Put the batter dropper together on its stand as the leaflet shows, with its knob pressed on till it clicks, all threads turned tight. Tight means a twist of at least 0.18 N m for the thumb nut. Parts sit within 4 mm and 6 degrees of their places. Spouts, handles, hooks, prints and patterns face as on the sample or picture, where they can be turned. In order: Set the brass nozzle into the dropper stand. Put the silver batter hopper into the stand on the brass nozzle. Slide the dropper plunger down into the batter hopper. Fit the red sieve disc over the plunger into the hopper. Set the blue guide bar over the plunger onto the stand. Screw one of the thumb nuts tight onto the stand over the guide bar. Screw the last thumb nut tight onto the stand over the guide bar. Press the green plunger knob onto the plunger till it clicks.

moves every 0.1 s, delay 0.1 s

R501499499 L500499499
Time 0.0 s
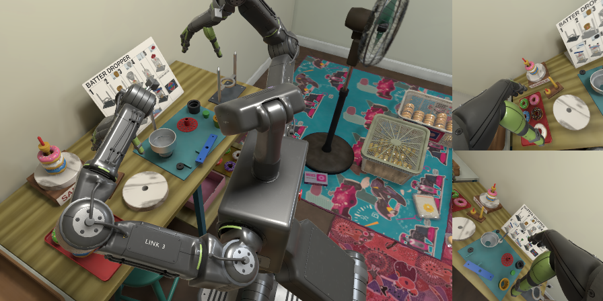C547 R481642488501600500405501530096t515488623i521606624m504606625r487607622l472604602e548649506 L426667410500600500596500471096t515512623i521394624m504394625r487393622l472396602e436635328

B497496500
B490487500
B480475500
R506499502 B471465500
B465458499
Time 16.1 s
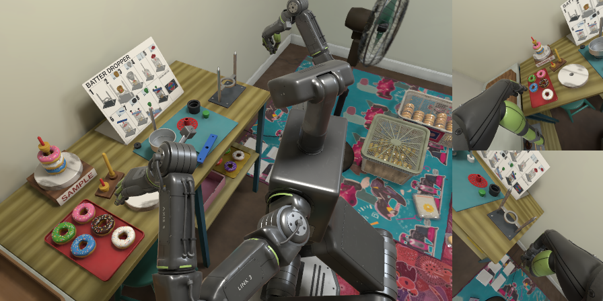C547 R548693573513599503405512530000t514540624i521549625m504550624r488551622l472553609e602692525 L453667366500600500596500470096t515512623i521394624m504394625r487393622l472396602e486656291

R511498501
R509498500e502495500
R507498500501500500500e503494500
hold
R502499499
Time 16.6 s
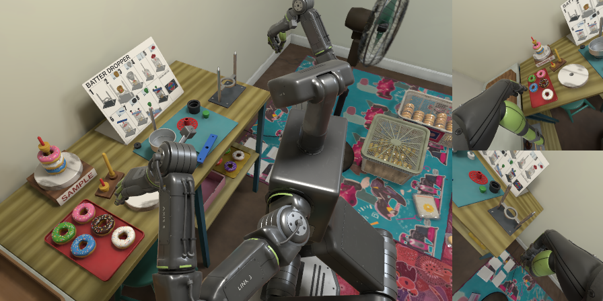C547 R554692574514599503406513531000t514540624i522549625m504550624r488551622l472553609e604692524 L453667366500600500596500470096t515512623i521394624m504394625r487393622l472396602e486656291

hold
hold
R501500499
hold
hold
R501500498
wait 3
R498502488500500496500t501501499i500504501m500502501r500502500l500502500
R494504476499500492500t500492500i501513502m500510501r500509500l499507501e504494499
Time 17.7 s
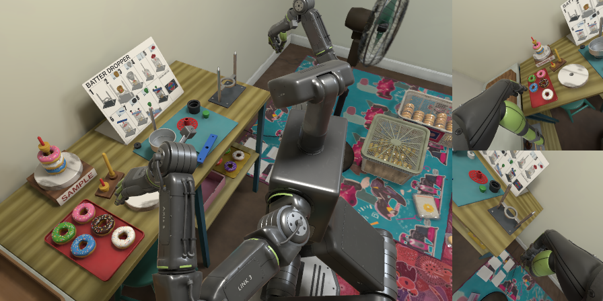C547 R554692573515599503406513531000t514540624i522549625m504550624r488551622l472553609e604692524 L453667366500600500596500470096t515512623i521394624m504394625r487393622l472396602e486656291

R491506463499500487500t500481500i502522502m500519501r500520500l498518501e509486498
R488508453498499484500t500480500i500525500m500521500r500516500l500517500e508482499
R487511447498499483500i499512498e502478502
R486512447498500483500t501494500i499508498r500507500l501508499e498478504
R487513448497500483500l501506499e492477507
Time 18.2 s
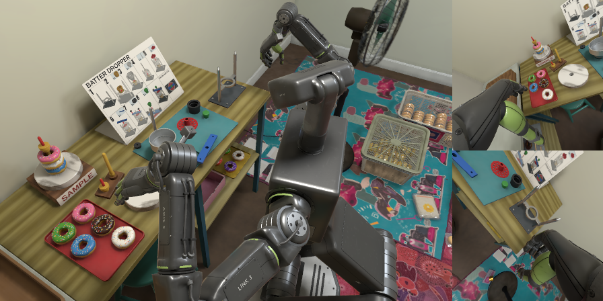C547 R549697551541591501413539530038t514519624i522572626m504573625r488570622l472572610e608686522 L453667366500600500596500470096t515512623i521394624m504394625r487393622l472396602e486656291

R488515448497501484500e485478509 Le498499502
R489518448498502485500t500501500i499500500e480482511
R490520449498502486500e474487512 Le498500502
R490520452499503488500e471490512
R492522456499504490500e468494511
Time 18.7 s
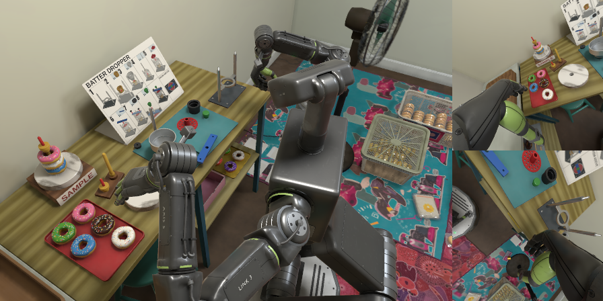C547 R543705524565576497428563530040t515519624i521575625m504574625r488575622l472577609e603676525 L453667366500600500596500470096t515512623i521394624m504394625r487393622l472396602e486656291

R495517467499504493500e473497509
R498511480499503496500
R499507488500502498500
R499507489500502499500
R499507489500502498500
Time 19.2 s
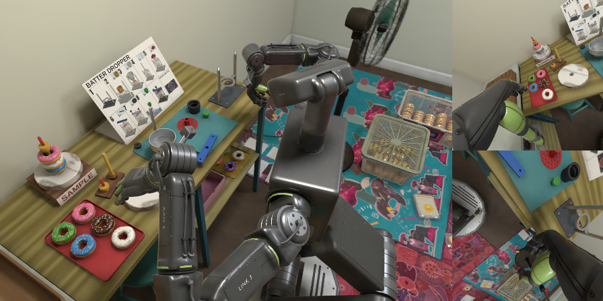C547 R541712511573568493437570533040t515519624i521575625m504574625r488575622l472577609e594675529 L453667366500600500596500470096t515512623i521394624m504394625r487393622l472396602e486655291

R499507489
R499508488500501498500
R499508488500501498500
R499513481500502497500
R497523469500504495500
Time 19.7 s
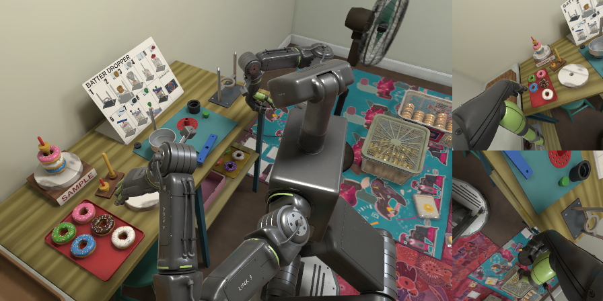C547 R539716504575566491441573535040t515519624i521575625m504574625r488575622l472577609e589676531 L453667366500600500596500470096t515512623i521394624m504394625r487393622l472396602e486655291

R497532461501506494500
R497537460501506495500e458511504 Le497501503
R499539463500505497500
R501541466500504499500
R504545470499503500500
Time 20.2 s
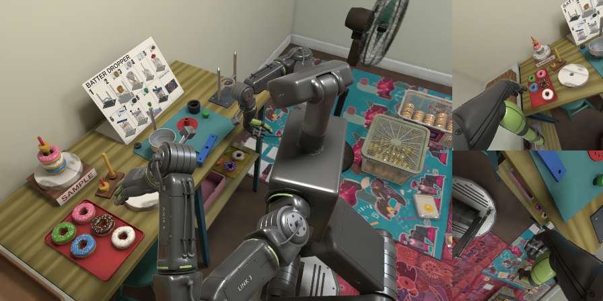C547 R538734485580559485451577540040t515519624i521575625m504574625r488575622l472577609e572681533 L453667366500600500596500470096t515512623i521394624m504394625r487393622l472396602e486656291

R505548475498502502500
R507549481497499504500
R510550487496497505500
R512551492495496507500
R514552498495494509500
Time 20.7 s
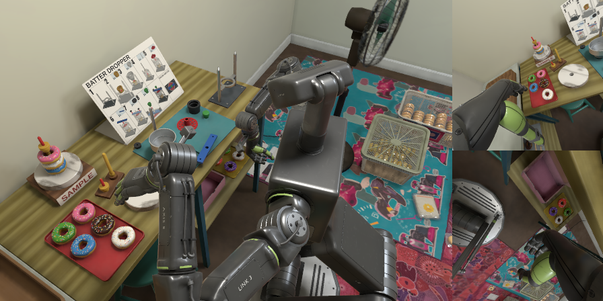C547 R541760474577561482447577536040t515519624i521575625m504574625r488575622l472577609e564691532 L453667366500600500596500470096t515512623i521394624m504394625r487393622l472396602e486656291

R515551503495492510500
R516550506494491511500
R516550510493491512500
R517549513493490513500
R518548515493489513500
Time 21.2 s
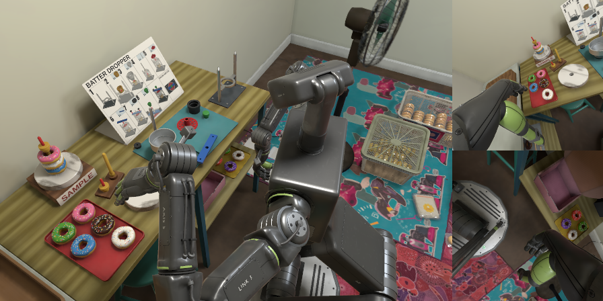C547 R548788476567573485430569518040t515519624i521575625m504574625r488575622l472577609e574695531 L453667366500600500596500470096t515512623i521394624m504394625r487393622l472396602e486656291

R518547516492489513500
R516541515493490512500
R513531511495492510500
R508519506497495506500
hold
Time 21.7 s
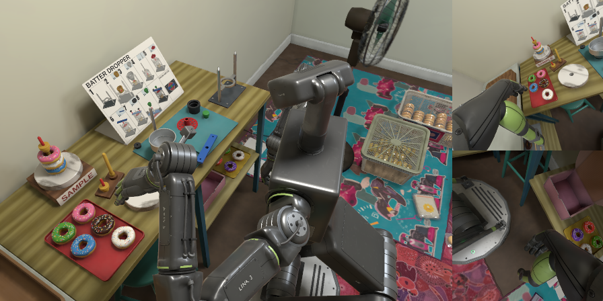C547 R556809484554583487416554497040t515519624i521575625m504574625r488575622l472577609e581697530 L453667366500600500596500470096t515512623i521394624m504394625r487393622l472396602e486656291

R501501500500500501500
hold
hold
hold
Re502503499
Re507504498
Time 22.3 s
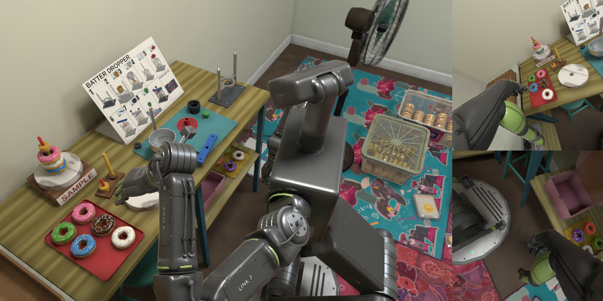C547 R556810484553584487415553496040t515519624i521575625m504574625r488575622l472577609e581697530 L453667366500600500596500470096t515512623i521394624m504394625r487393622l472396602e486656291

R501501499e507506497
Re507506497
Re509507496
Re511506496
Re509506496
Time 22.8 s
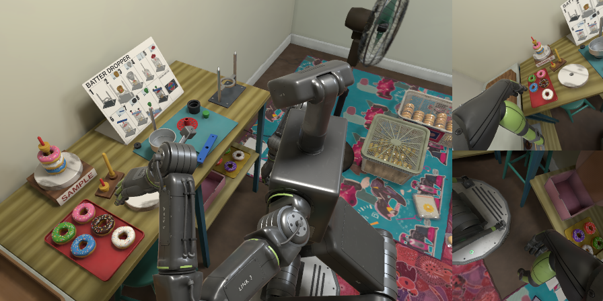C547 R556810484553584487415553496040t515519624i521575625m504574625r488575622l472577609e586699528 L453667366500600500596500470096t515512623i521394624m504394625r487393622l472396602e486656291

Re509506496
R501500500e510507495
Re512506495
Re511507494
Re511509493
